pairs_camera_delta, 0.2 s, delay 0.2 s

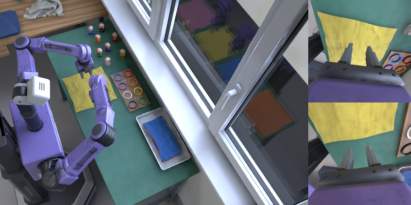R -306 3 1813, -11 50 86, 90 -33 30, 40. L -397 -164 1895, -9 50 86, 90 -33 29, 41. Base. Camera 2410, 11 -49 -86

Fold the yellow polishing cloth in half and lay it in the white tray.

R: position x=-23 y=-20 z=+39 rotation rx=+0.5 ry=+0.6 rz=+0.3 | L: position x=-24 y=-20 z=+41 rotation rx=+0.3 ry=-0.5 rz=+0.3 | base forward=+0 left=+0 turn_left=+0.0
